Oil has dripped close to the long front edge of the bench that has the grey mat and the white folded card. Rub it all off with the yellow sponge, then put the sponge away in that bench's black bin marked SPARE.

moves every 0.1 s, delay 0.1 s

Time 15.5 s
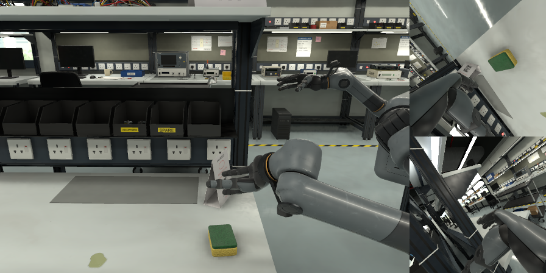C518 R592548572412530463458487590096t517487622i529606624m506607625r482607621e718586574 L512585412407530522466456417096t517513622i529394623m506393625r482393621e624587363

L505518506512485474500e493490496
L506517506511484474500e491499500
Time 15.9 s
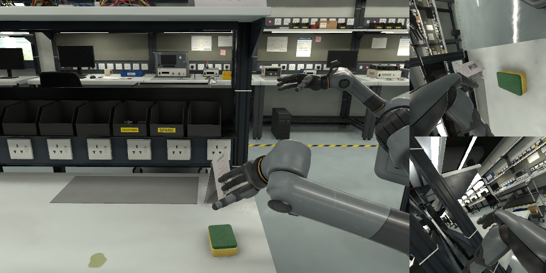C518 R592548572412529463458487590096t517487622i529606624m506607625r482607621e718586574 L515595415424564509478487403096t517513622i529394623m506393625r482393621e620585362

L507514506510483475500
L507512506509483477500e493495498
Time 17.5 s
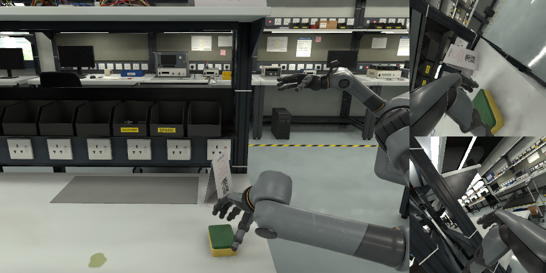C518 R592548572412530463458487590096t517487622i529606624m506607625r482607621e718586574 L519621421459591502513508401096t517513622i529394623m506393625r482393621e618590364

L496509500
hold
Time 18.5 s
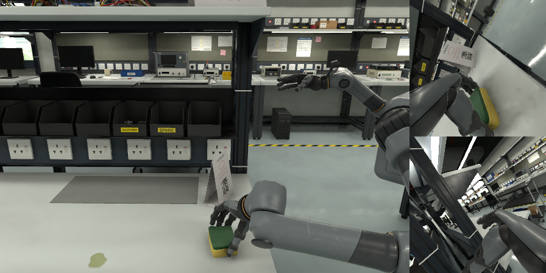C518 R592548572412529463458487590096t517487622i529606624m506607625r482607621e718586574 L517626421458591502513508401083t517504623i528404624m506405624r483407621e617591366

Lt500486502i499509501m500504500r500505500
Lt501478501i499512501m500507500r500505500
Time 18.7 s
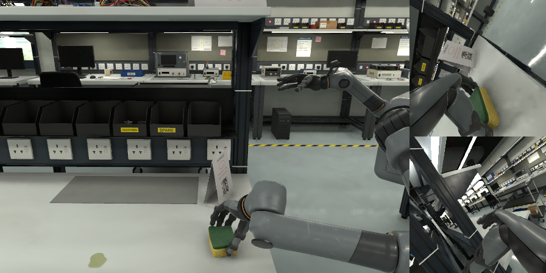C518 R592548572412530463458487590096t517487622i529606624m506607625r482607621e718586574 L517626421458591502513508401080t517503623i528406624m506405624r483408621e617591366

Lt501478501i499512501
Lm500506500
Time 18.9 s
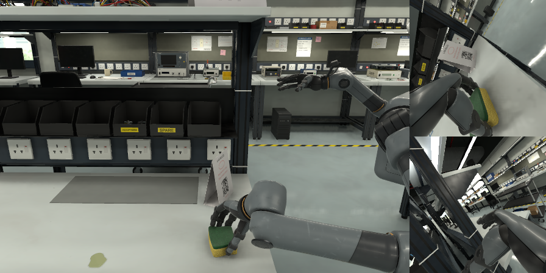C518 R592548572412529463458487590096t517487622i529606624m506607625r482607621e718586574 L517626421458591502513508401069t517495624i527410625m506407624r484412621e617591365

L500501500t501487499i499509500m500506500r500502500
Lt500494499i500506500m500504500r500503500
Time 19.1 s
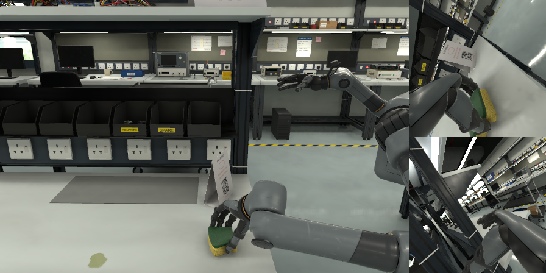C518 R592548572412529463458487590096t517487622i529606624m506607625r482607621e718586574 L517626421458591502513508401063t517490625i527412625m506409625r484413621e617591365

Lt500498500i500504500
Lt500498500m500504500r500504500
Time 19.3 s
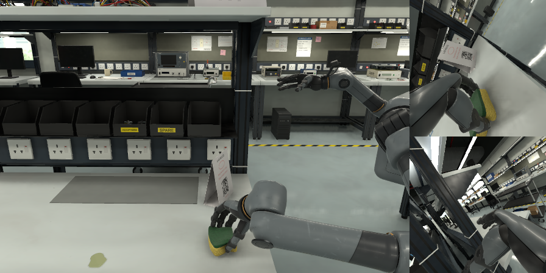C518 R592548572412529463458487590096t517487622i529606624m506607625r482607621e718586574 L517626421458591502513508401062t517490624i527413625m506410625r484414621e617591366

Lt500498500
Lt500498500i500503500m500503500
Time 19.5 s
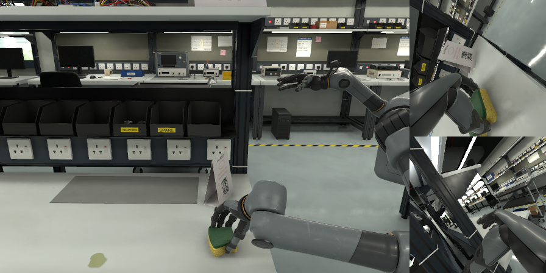C518 R592548572412529463458487590096t517487622i529606624m506607625r482607621e718586574 L517626421458591502513508401065t516493624i527413625m506410625r484416621e617591366

L499498499500499500500t501498500i500502500
L495487499t501498500
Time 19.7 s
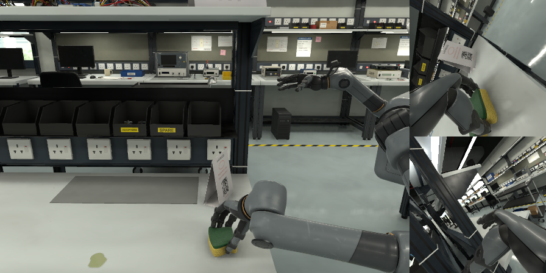C518 R592548572412529463458487590096t517487622i529606624m506607625r482607621e718586574 L517626421458591502513508401067t516495624i527413625m506410625r484417621e617592366

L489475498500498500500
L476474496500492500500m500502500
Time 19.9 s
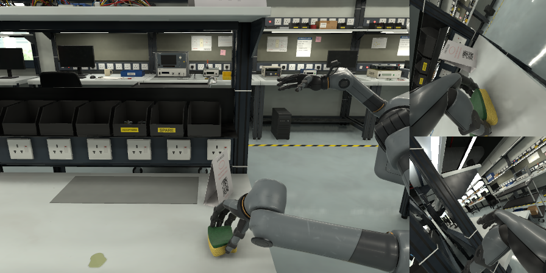C518 R592548572412530463458487590096t517487622i529606624m506607625r482607621e718586574 L516622421458591502514509401069t517497624i527412625m506410625r484418621e615589365

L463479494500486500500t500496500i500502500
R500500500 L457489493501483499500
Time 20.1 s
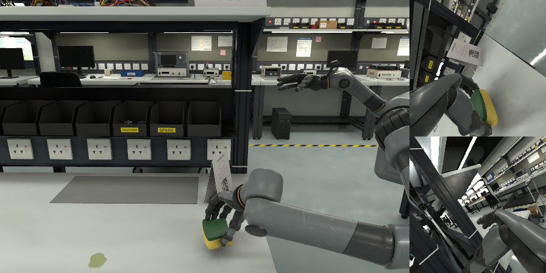C518 R592548572412529463458487590096t517487622i529606624m506607625r482607621e718586574 L512618420458591500519509402070t517498624i527412625m506410625r484418621e612588364

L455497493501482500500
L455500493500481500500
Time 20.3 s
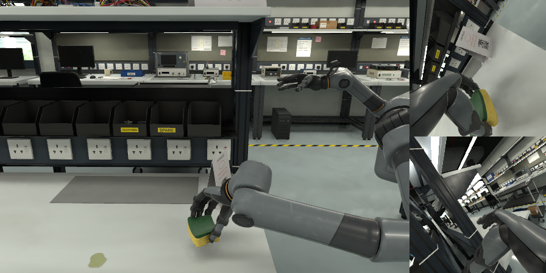C518 R592548572412529463458487590096t517487622i529606624m506607625r482607621e718586574 L503615418459591495531509405071t517498623i527411625m506410625r484418621e605586365

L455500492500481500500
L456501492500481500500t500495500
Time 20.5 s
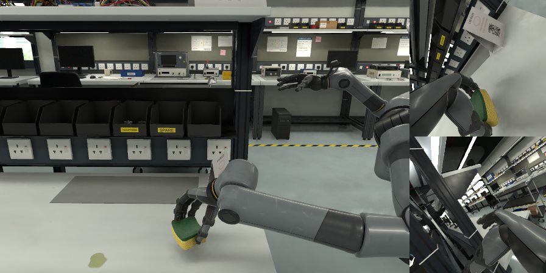C518 R592548572412530463458487590096t517487622i529606624m506607625r482607621e718586574 L490615416462592489547509412071t517499623i527411625m506410625r484418621e595582367

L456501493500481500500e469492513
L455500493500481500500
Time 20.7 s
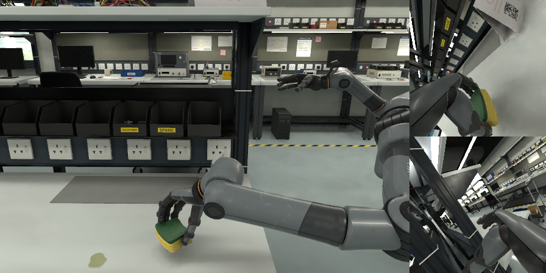C518 R592548572412530463458487590096t517487622i529606624m506607625r482607621e718586574 L481615414464592484559509420071t517499623i527411625m506410625r484418621e588580370

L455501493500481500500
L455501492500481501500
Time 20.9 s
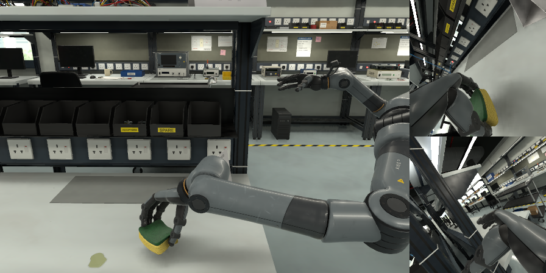C518 R592548572412530463458487590096t517487622i529606624m506607625r482607621e718586574 L473615413467592480567509427072t516499623i527411625m506410625r484418621e585579372

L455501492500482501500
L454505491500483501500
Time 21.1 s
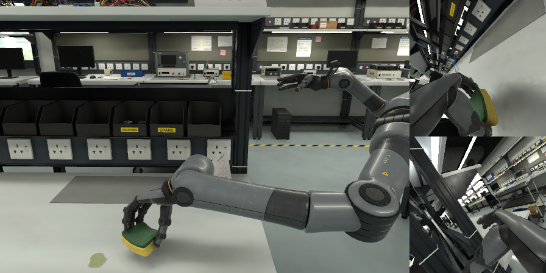C518 R592548572412530463458487590096t517487622i529606624m506607625r482607621e718586574 L464616411470592476577509437072t516499623i527411625m506410625r484418621e577576377

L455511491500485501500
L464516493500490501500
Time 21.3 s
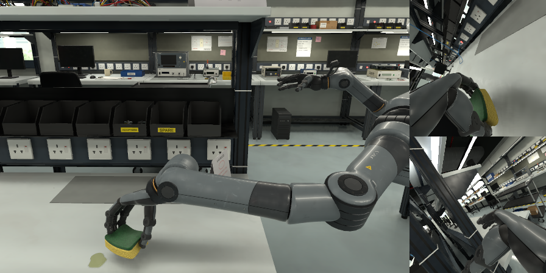C518 R592548572412530463458487590096t517487622i529606624m506607625r482607621e718586574 L454616409473592473585509447072t516499623i527411625m506410625r484418621e570575383

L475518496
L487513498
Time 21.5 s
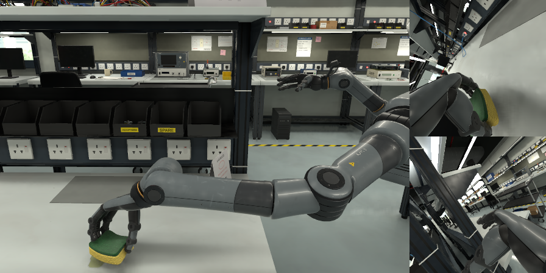C518 R592548572412530463458487590096t517487622i529606624m506607625r482607621e718586574 L446620407476593471589509455072t516499623i527411625m506410625r484418621e564576391

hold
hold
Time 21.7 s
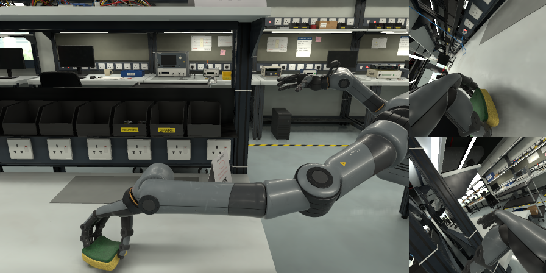C518 R592548572412530463458487590096t517487622i529606624m506607625r482607621e718586574 L442623407476593471589509455072t516499623i527411625m506410625r484418621e561577396

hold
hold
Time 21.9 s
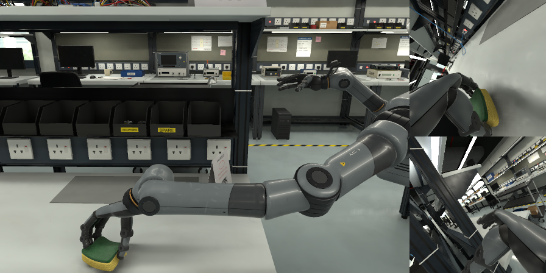C518 R592548572412530463458487590096t517487622i529606624m506607625r482607621e718586574 L443623407475592471589509455072t516499623i527411625m506410625r484418621e561577396

hold
hold
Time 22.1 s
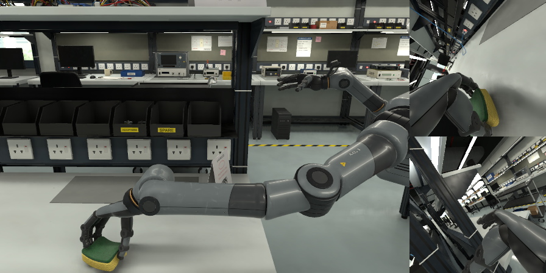C518 R592548572412530463458487590096t517487622i529606624m506607625r482607621e718586574 L443623407475592470589509455072t516499623i527411625m506410625r484418621e561577395

hold
hold
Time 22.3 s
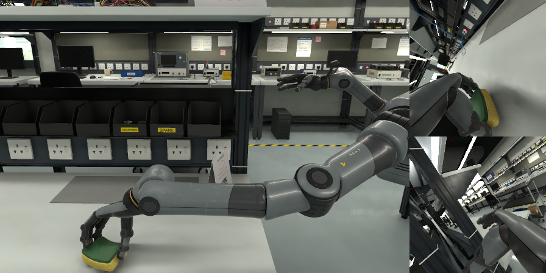C518 R592548572412530463458487590096t517487622i529606624m506607625r482607621e718586574 L443623407475592470589509455072t516499623i527411625m506410625r484418621e561577395

L501504501
L501511501
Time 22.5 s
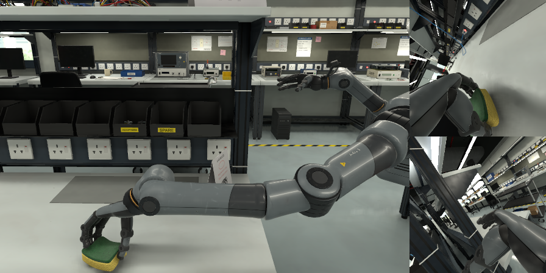C518 R592548572412530463458487590096t517487622i529606624m506607625r482607621e718586574 L443623407475592470589509455072t516499623i527411625m506410625r484418621e561577395

L500512495
L499507484
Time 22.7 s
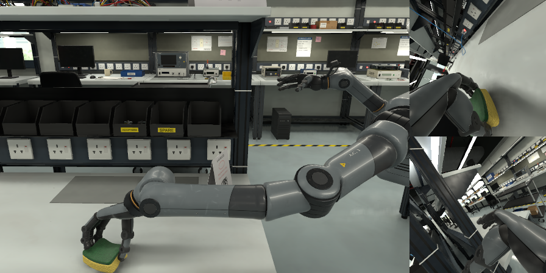C518 R592548572412529463458487590096t517487622i529606624m506607625r482607621e718586574 L443625407475592470589509455072t516499623i527411625m506410625r484418621e561578396

L496503480
L492502484
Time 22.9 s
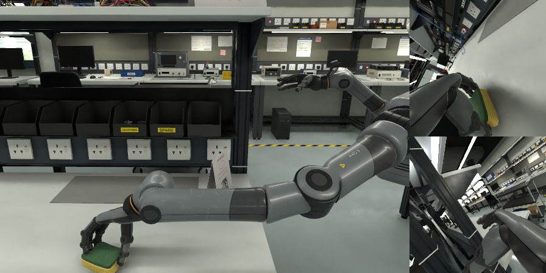C518 R592548572412529463458487590096t517487622i529606624m506607625r482607621e718586574 L443627405475592471589510455072t516499623i527410625m506410625r484418621e561578396

L489502495
L489502507
